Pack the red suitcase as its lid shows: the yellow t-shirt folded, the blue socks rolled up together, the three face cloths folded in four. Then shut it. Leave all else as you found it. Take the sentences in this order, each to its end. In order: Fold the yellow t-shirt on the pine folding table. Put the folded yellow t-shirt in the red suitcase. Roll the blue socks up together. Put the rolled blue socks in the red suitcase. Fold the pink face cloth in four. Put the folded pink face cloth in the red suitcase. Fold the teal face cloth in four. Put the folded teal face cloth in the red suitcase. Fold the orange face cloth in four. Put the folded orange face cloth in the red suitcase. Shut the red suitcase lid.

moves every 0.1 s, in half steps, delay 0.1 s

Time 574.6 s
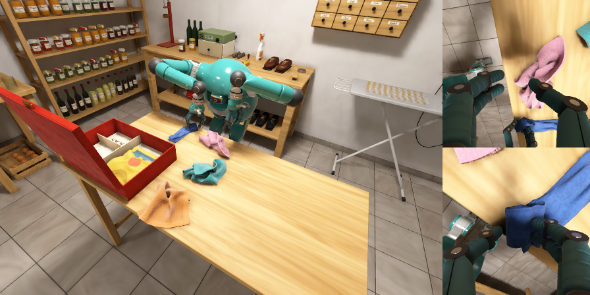C538 R468672515487599496406487469038t500472645i512527646m488528646e412600554 L523641480500600500436500423035t500527645i512475647m488474647e593606490

R497504501501500503500t500504500i500495500m500496500
R496504500500500504500t500504500i500495500m500496500
R496504498t500504500i500495500m500496500
R496504498498498504500t500504500i500495500m500496500
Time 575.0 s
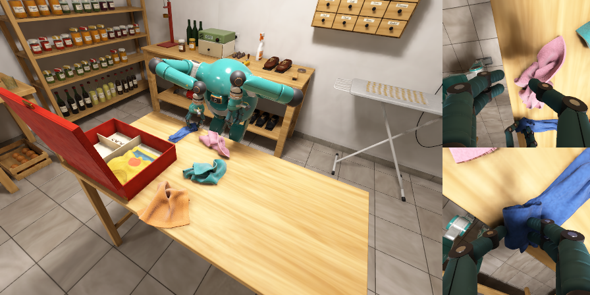C538 R467672515485599496406484469028t500478645i512523647m488524646e412600553 L523641480500600500436500423035t500527645i512475647m488474647e593606490

R496502500t500504500i500495500
R496502500498500504500t500504500i500495500m500496501
R495504497t500504500i500495500
R495504497498500504500t500504501i500495500m500496501
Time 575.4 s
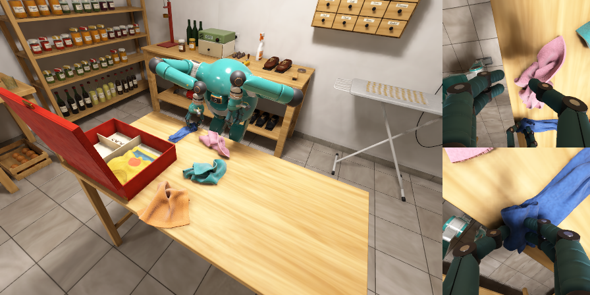C538 R466671515483598494407482469019t500483645i512518647m488520646e412599553 L523641480500600500436500423035t500527645i512475647m488474647e593606490

R494504499t500504500i500494500m500495500
R496504500501500503500t500505500i500494500m500495500
R496504498501500503500t500506499i500494499m500495500
Ri500493499m500495500
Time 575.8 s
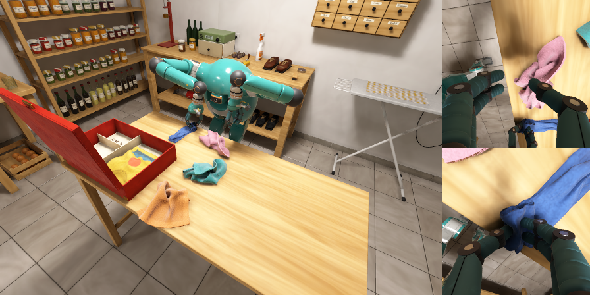C538 R465671514481598494407480469010t500487646i512514647m488515646e412599553 L523641480500600500436500423035t500527645i512475647m488474647e593606490

Rt500506499m500495500
Rt500506500i500494500m500494500
Rt500501499i500498499m500499499
Rt500509496i500491496m500493497
Rt500516492i500486494m500487495
Rt500520490i500483493m500484494
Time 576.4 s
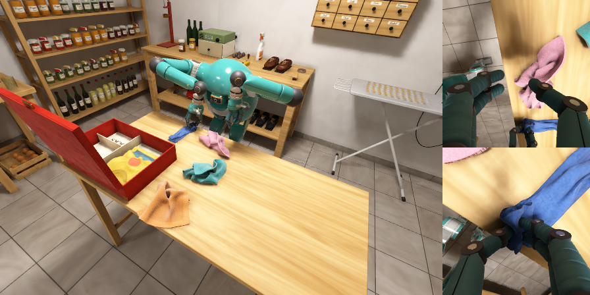C538 R465671514480598494407479469003t500491646i512510647m488512646e413599553 L523641480500600500436500423035t500527645i512475647m488474647e593606490

hold
Rt500516492
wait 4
R499504502502500496500
R497502501501498494500
R498500499502498492500
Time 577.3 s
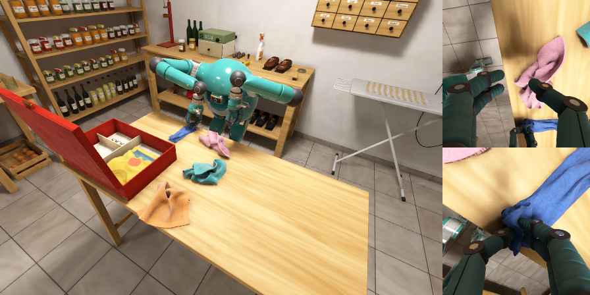C538 R465671514481598494407480469000t500493645i512509647m488509646e412599554 L523641480500600500436500423035t500527645i512475647m488474647e593606490

R498500499504496491500e487500509
R496498498505496489500
R495496497503498488500
R495496497503498488500
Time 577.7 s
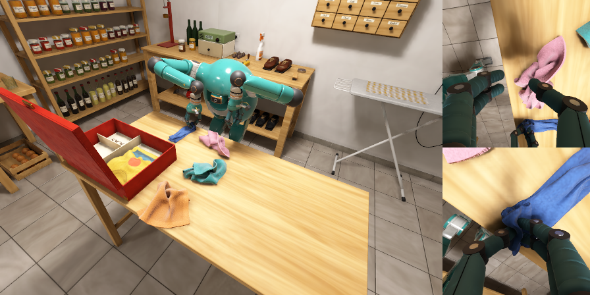C538 R464671514487599496407486466000t500493645i512509647m488509646e410599555 L523641480500600500436500423035t500527645i512475647m488474647e593607489

R496496498505496489500
R496496498504496491500
R495498496502496490500
R495498496503496488500
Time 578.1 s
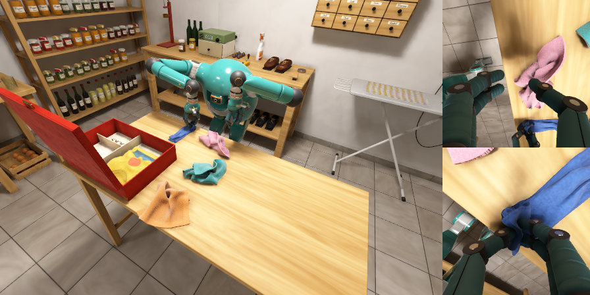C538 R463669513496600499407496464000t500493645i512509647m488509646e405601558 L523641480500600500436500423035t500527645i512475647m488474647e593606490

R496496498504496491500
R496496498504496491500
R496496498504496491500
R495498496504494491500
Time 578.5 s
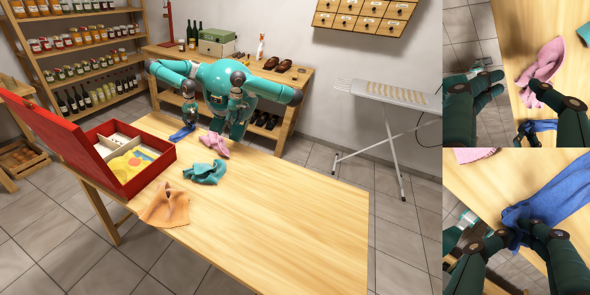C538 R463669513503600502408504461000t500493645i512508647m488508646e403603559 L523641480500600500436500423035t500527645i512475647m488474647e593607490

R495496496504494491500
R495496497504496491500
R496498498504496491500
R496498498505496489500
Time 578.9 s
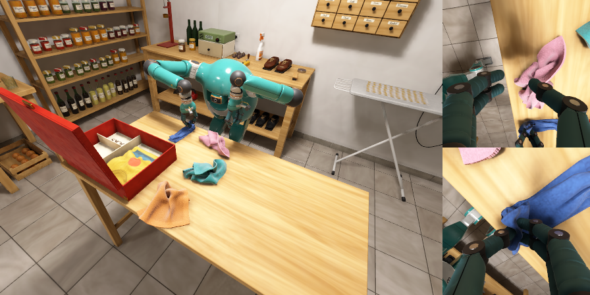C538 R462668512509599505410510458000t500493645i512508647m488508646e402605560 L523641480500600500436500423035t500527645i512475647m488474647e593607489

R495496496505494489500
R495498497504494491500
R495498497504496491500
R496498498504496491500
